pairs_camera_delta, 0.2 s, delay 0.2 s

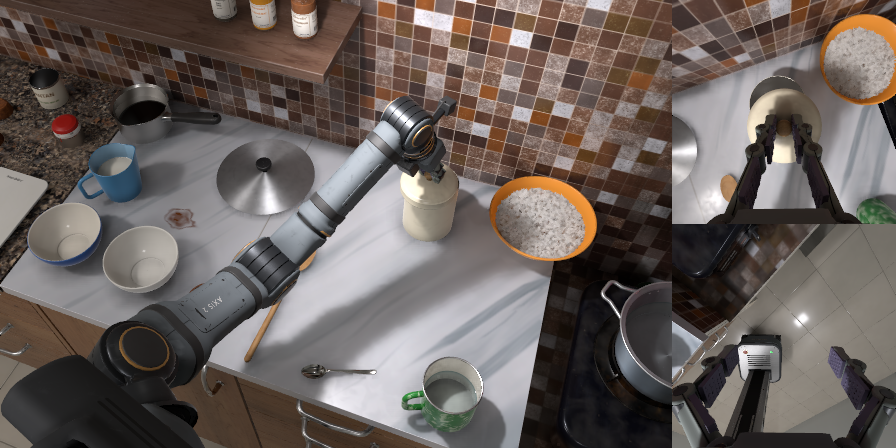R 448 459 917, 2 59 81, 41 73 -55, 106. L 177 -99 1262, 29 26 92, 77 50 -39, 19. Camera 1179, -3 -59 -81

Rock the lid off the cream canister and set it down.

R: position x=-1 y=+0 z=-1 rotation rx=+0.1 ry=+0.2 rz=-0.1 grip=+1 | L: position x=-35 y=+111 z=-13 rotation rx=-0.8 ry=-0.2 rz=+0.3 grip=-9
